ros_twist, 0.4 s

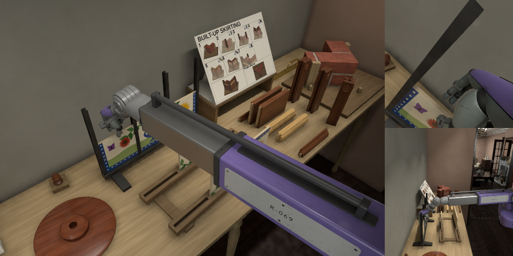R 811 329 215, 6 -3 -100, 93 36 4, 29, tips 15 26 122, 23 70 123, 6 70 123, -8 29 73, -18 30 66. Base. Camera 30 384 904, 67 -30 -68, -41 -91 0

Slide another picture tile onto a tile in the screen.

twist: {linear: {x: -0.001, y: -0.001, z: 0.228}, angular: {x: 0.00, y: 0.00, z: 0.00}}
gripper: {position: 0.033}
thumb: {thumb_x: 0.000, thumb_y: 0.000, thumb_z: 0.000}
index: {index_x: 0.003, index_y: 0.001, index_z: 0.000}
middle: {middle_x: 0.000, middle_y: 0.000, middle_z: 0.000}
ring: {ring_x: 0.000, ring_y: 0.001, ring_z: 0.004}
little: {little_x: -0.002, little_y: 0.002, little_z: 0.003}
cmd_vel: {linear: {x: 0.000, y: 0.000}, angular: {z: 0.000}}
